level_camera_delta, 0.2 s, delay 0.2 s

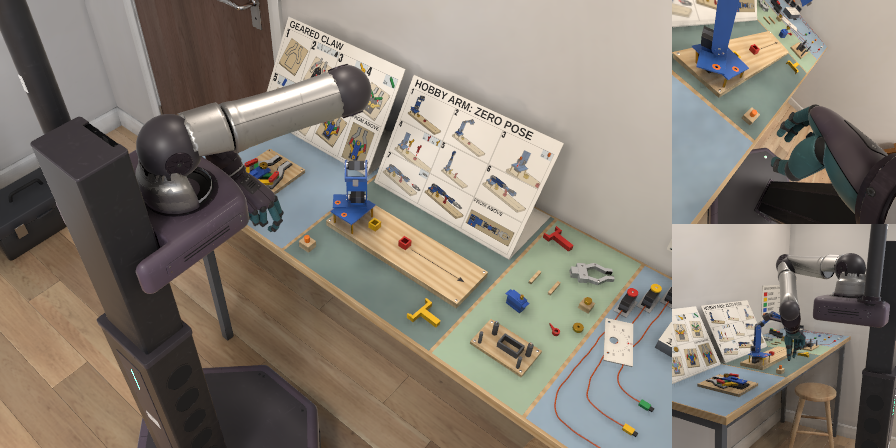R -200 1142 1128, 0 100 0, 84 0 -54, 32, tips 14 23 124, 24 71 126, 6 70 125, -10 40 66, -21 39 60. Base. Camera 1248, -2 72 70, 100 3 0

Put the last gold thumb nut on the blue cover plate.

R500500500500500500499t500500500i500499500m500500500r500500500l500500500 B485380500
